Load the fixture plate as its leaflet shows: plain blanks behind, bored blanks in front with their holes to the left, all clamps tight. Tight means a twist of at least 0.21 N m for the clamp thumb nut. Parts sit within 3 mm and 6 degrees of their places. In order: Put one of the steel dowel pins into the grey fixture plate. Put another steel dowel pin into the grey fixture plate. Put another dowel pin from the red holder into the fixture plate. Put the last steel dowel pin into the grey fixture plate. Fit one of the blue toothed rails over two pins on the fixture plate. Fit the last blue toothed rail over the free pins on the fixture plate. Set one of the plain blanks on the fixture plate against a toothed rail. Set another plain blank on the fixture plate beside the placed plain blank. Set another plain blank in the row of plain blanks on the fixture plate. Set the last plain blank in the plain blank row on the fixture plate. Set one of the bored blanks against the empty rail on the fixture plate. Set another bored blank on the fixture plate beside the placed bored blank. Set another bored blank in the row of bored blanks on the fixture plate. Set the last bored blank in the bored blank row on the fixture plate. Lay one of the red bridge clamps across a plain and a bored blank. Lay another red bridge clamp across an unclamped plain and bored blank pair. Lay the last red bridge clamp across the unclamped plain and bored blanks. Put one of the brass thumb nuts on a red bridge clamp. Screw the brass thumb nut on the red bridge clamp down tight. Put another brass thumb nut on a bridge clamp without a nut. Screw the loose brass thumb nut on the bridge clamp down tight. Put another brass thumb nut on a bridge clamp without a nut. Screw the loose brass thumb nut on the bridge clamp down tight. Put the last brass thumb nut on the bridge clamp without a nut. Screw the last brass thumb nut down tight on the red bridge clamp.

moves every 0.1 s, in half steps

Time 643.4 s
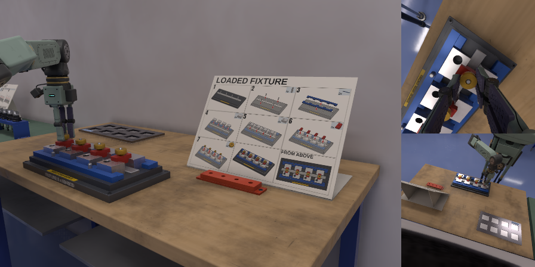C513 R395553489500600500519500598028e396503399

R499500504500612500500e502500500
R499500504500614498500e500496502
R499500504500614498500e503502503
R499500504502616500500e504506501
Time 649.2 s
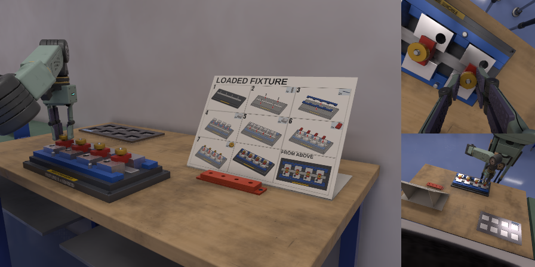C513 R395553489500600500401500512028e406520404

R500500502500592500500e471444483
R500500502500612498500
R500500502500614498500e459430482
R500500502500612500500
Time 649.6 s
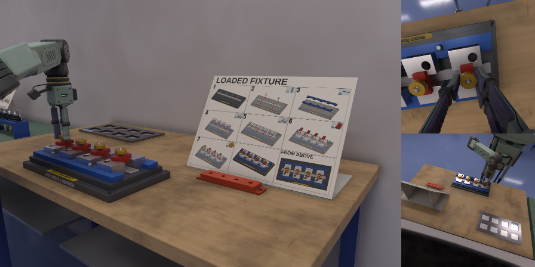C513 R395553489500600500442500581028e399508400

R500500502500612500500e479464495
R499500504500612498500e498492501
R499500504500612498500e505504503
R499500504500610500500e502500500
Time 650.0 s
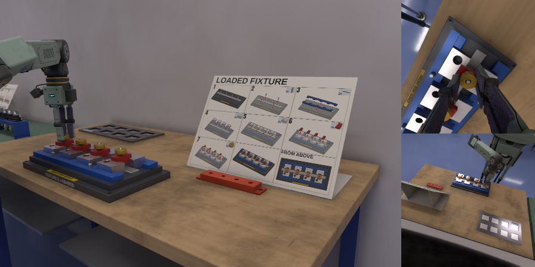C513 R395553489500600499519500598028e396504400

R499500504502612500500e500500500
R499498504502614500500e502504500
R499498504502614500500e504506501
R499498504500612500500e496492499
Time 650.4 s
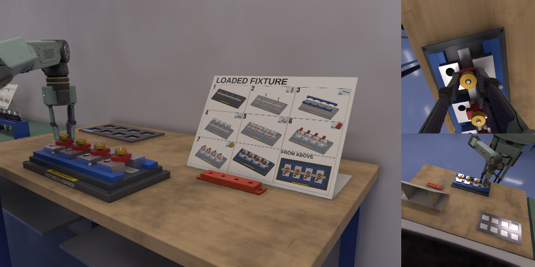C513 R395554489500600499584500554028e397504399

R499498504500614498500e498492501
R499498504500614498500e500498500
R499498504502612499500e498498500
R499498504502612500500e499498498
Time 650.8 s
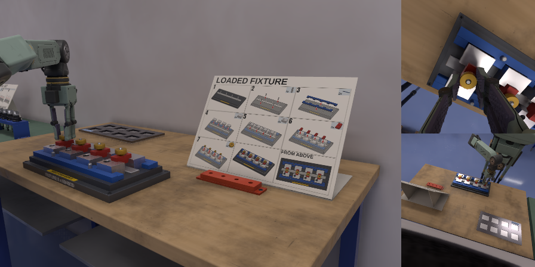C513 R395554489500600499597500474028e396503400

R500498502502612500500e502506499
R500498502502612500500e504508501
R500498502502612500500e498500500
R500498502500612500500e498496500
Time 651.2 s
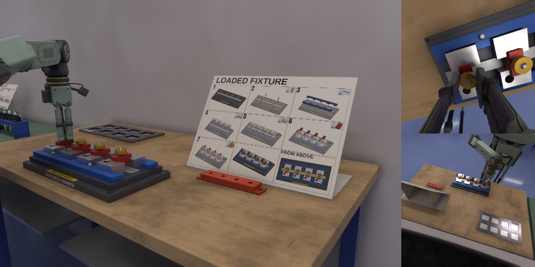C513 R395554489500600500548500412028e396503399

R500498502500610498500e502502500
R500498502500614498500e504506501
R500498502500610500500e500500500
R500498502502610500500e498498500
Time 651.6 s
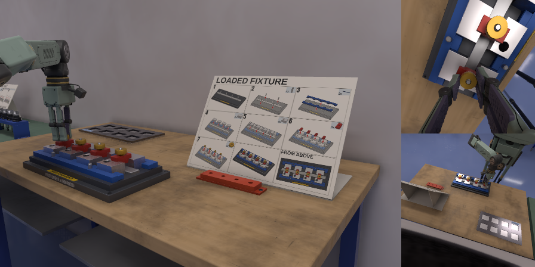C513 R395554489500600500468500405028e396503399

R500498502500610500500e502500500
R500498502500610500500e504504501
R500498502500604500500e498496500
R500498502500568500500
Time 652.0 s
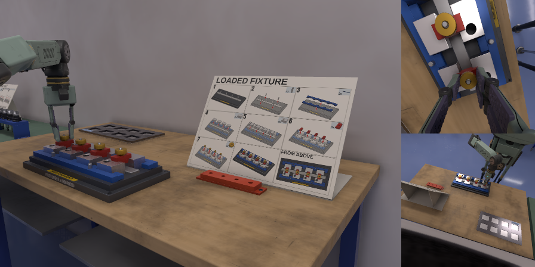C513 R395554489500600500412500453028e396503399

hold
R500496502500504500500
hold
R500496502502492500515
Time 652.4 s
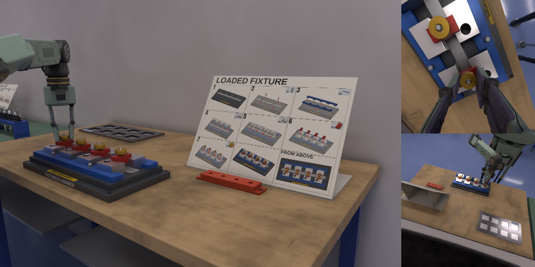C513 R395554489500600499409500457028e395502399

R500496502502454500510
R500498500500412500500e535554510
R500502500500394500500
R500502500500388500500e522538509
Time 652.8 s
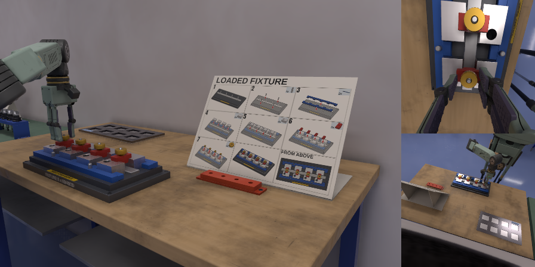C513 R395553489499600501452500412038e401511401

R500500500500392500500e503506503
R498500500500390500500e500498502
R500500500500388500500e501500502
R500500500500390498500e498494500
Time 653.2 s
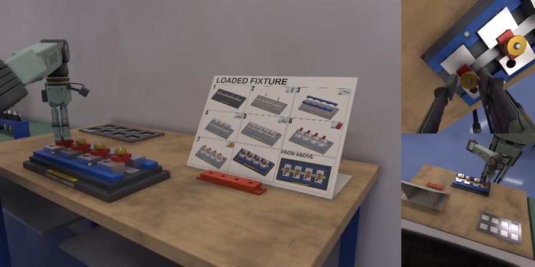C513 R395553489499600500531500405038e402512401

R500500500500388498500e502504500
R500500500500390500500e503506503
R500500500500390500500e498498500
R500500500500390500500e496492499
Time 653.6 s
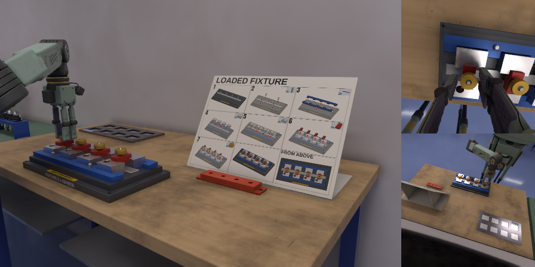C513 R395553489500600500591500458038e402513401

R500500500500390500500e498498500
R500500500500392500500e500500500
R500500500500390500500e498496500
R500500500500388500500e501502502
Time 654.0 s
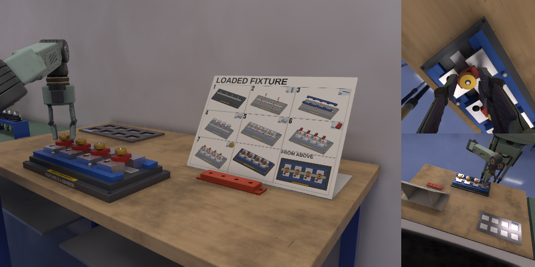C513 R395553489500600500593500537038e401512401

R500500500500388500500e503506503
R500500500500390500500e500500500
R500500500500388500500e496492499
R500500500500390500500e498496500
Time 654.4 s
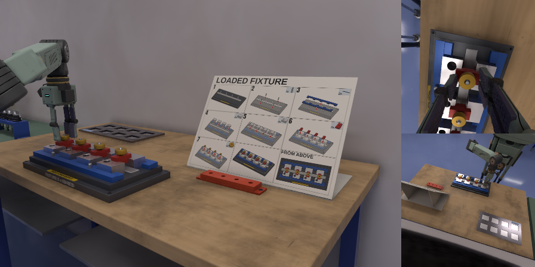C513 R395553489500600500537500593038e401512401

R500500500500388500500e500502500
R500500500500388500500e502504500
R500500500500392500500e503504503
R500500500500388500500e502502500
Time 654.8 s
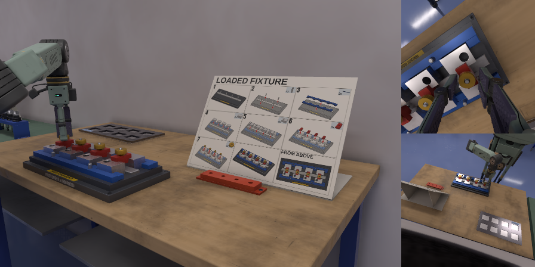C513 R395553489500600500458500591038e402513401

R500500500500388500500e496494499
R500500500500388500462e507514504
R500500500500390500500e511520505
R500500500500398500500e511520507
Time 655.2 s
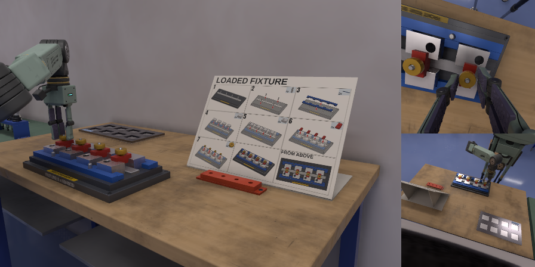C513 R395553489499600500409499540034e403515402

R500500498500434498500
hold
R500500502500496500500
hold
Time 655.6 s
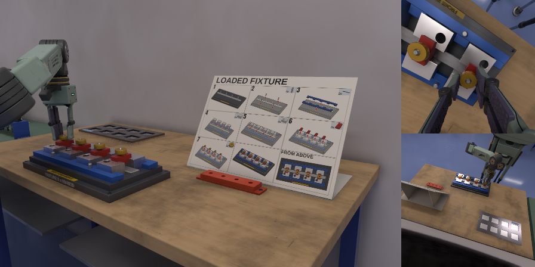C513 R395553489500600500401500512028e404517402

hold
hold
R498500501500546500500e483466492
R498500501500592500500
R498500501500610500500
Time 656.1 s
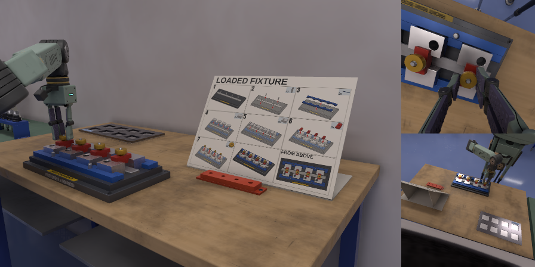C513 R395553489500600500410500543028e401511401

R498500501500612500500
R498498501500612500500e477462493
R498498501500614500500e494490499
R498498501502614500500e500502500
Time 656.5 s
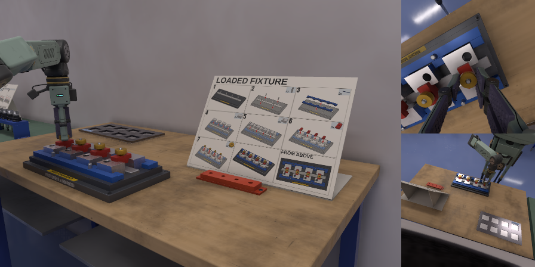C513 R395554489500600500469501595028e396504399

R497498503502612500500e500500500
R497498503500612500500e500496502
R497498503502614500500e501502502
R499498504502614500500e496494499
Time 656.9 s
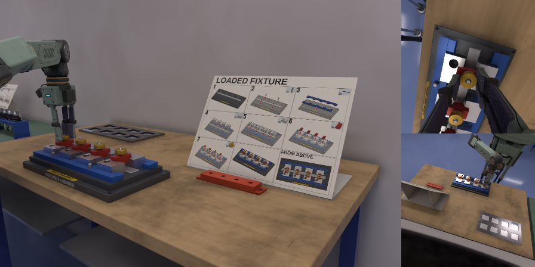C513 R395554489500600499538501592028e396504400

R499498504502612500500e494490499
R499498504502612500500e498498500
R499498504502612499500e503506503
R499498504500612498500e501500502
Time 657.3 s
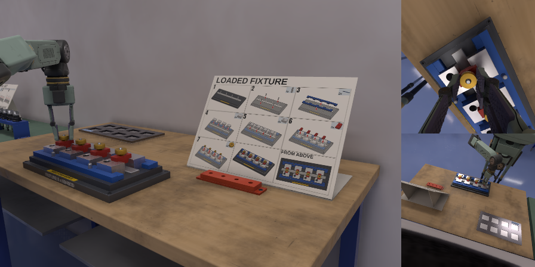C513 R395554489500600499594501535028e396503399

R499498504500614500500e500496502
R501498504502614500500e500500500
R501498504502612499500e502504499
R500498502500612498500e500500500
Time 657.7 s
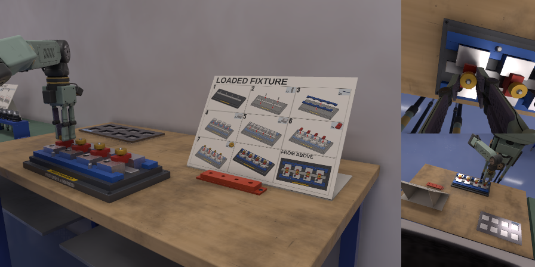C513 R395554489500600500585500447028e396503399

R500498502500614498500e498498500
R498498501500616500500e502502500
R500498502502614500500e502504500
R500498502502614500500e499500498
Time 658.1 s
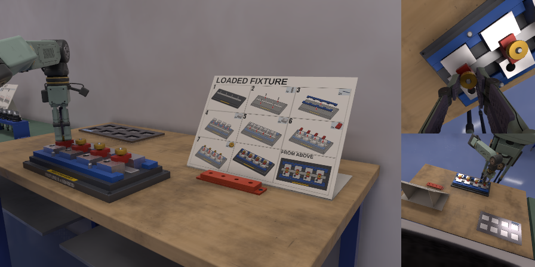C513 R395553489500600500519500402029e396504399

R500500502500612500500e498496500
R500500502500612500500e501500502
R500500502500614500500e504504501
R500500502500612500500e500500500
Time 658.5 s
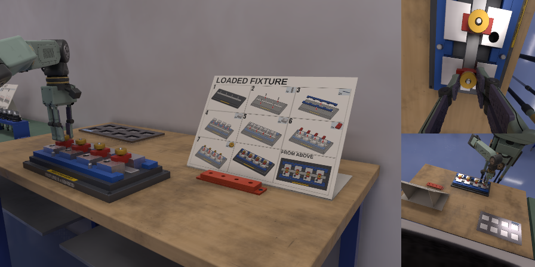C513 R395553489500600500442500419029e396504399

R500500502500606500500e500500500
R500500502500572500500
R500500502502534500500
R500500502502512500500
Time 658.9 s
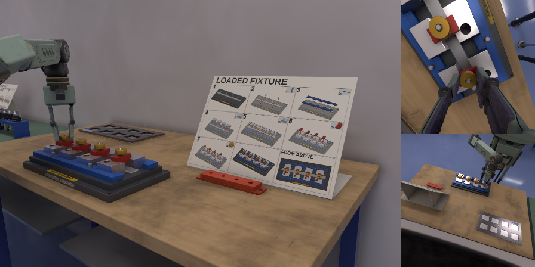C513 R395553489500600500409500458028e395502399

hold
hold
R500500500500508500500
R500500500500514500500e498496500
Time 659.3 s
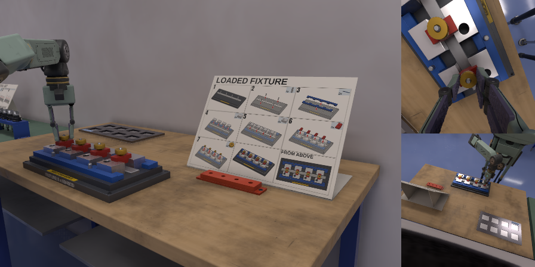C513 R395553489500600500408500461028e395502399

hold
hold
hold
R500500502500508500500e504504501
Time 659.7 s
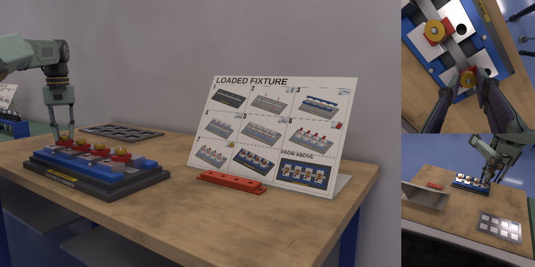C513 R395553489500600500406500466028e395502399

R500500502500514500500e506508501
R500500502500512500500
hold
hold
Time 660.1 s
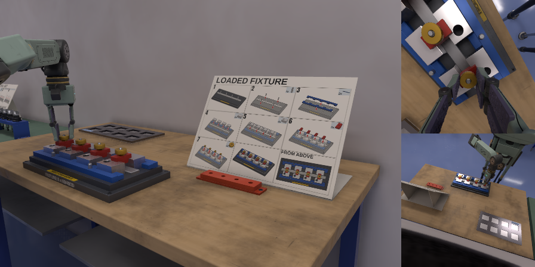C513 R395553489501600500404500472028e396502399

R500500502502500500515
R500498502502500500510
hold
hold
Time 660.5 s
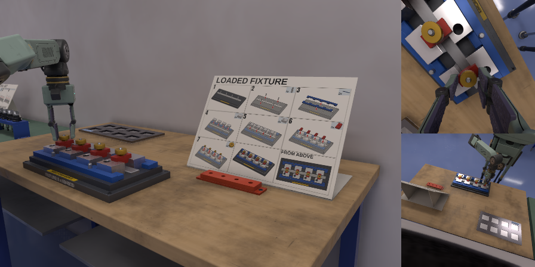C513 R395553489500600500404500472038e395503399

hold
hold
hold
R500496500
R500488500
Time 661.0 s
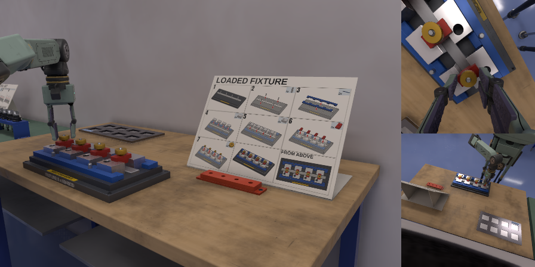C513 R395553489500600500404500472038e395503399

R500470500e505500505
R498448500500500500540e508500510
R500424500500500502540e510496517
R500408500500500502540e513494526
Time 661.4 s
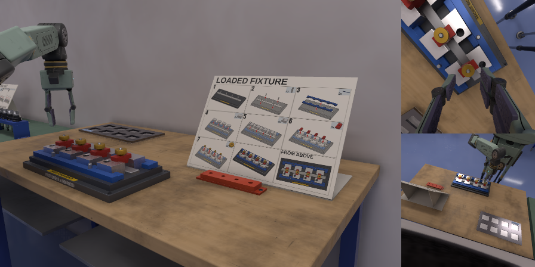C513 R395540489500600501404500472048e397502401

R500408500500500500536e516494530
R500418500e512488529
R500450500e506490518
R500484500498500500500
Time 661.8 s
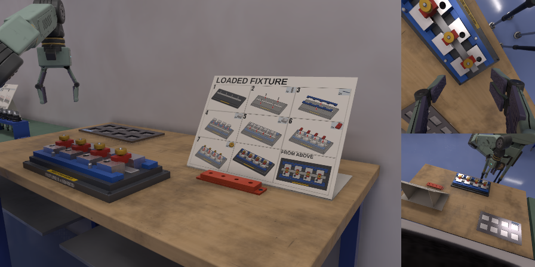C513 R395526489500600501404500472080e399500406

hold
hold
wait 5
R502502500
hold
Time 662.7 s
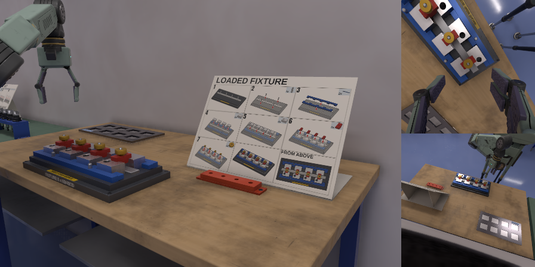C513 R395526489500600500404500472080e399500406

hold
hold
hold
hold
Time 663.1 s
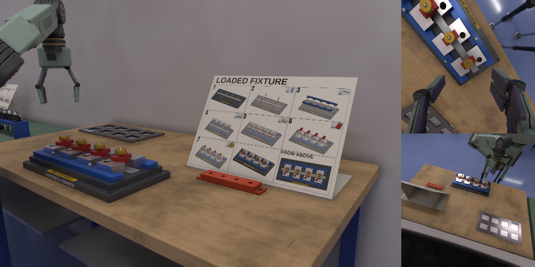C513 R395526489500600500404500472080e399500406

hold
hold
hold
hold
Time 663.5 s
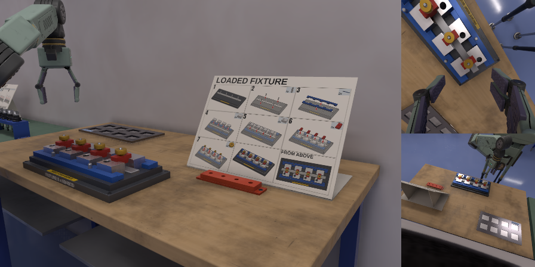C513 R395526489500600500404500472080e399500406

done
